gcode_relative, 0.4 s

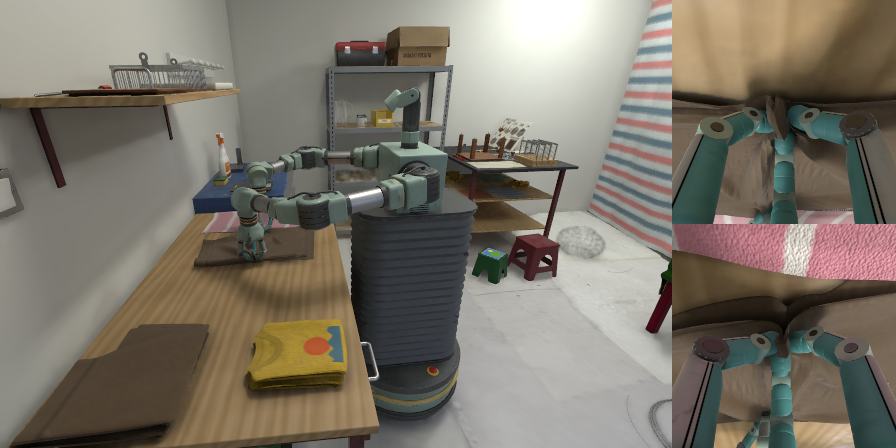R 598 -112 813, -1 14 -99, -90 44 7, 4, tips 0 -10 142, 9 5 142, -10 2 143. L 615 94 796, 1 -15 -99, 84 53 -7, 8, tips 0 12 144, 6 -9 143, -11 -6 143. Base. Camera 436 1184 1379, -10 -91 -39, -99 12 -1

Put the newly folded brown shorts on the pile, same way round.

T1 G91 G1 X0.1 Y2.1 Z-1.4 A0.0 B0.0 C0.0 S5.9
T1 M100 (thumb) 0.0 -0.5 1.6
T1 M100 (index) 1.9 0.8 2.4
T1 M100 (middle) -2.0 0.5 3.0
T2 G91 G1 X0.0 Y0.0 Z0.0 A0.0 B0.0 C0.0 S8.3
